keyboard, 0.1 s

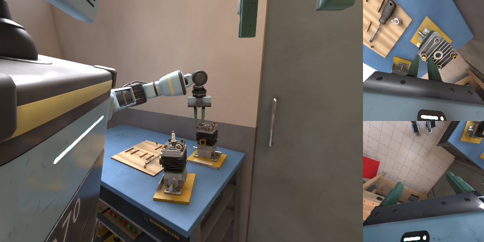R 96 -45 196, 0 100 0, -14 0 99, 110. L 79 262 847, -1 100 1, 100 1 -8, 22. Base. Camera 489, -1 30 96, 100 4 0

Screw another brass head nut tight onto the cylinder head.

L> a15 r8 s4 q9 z3
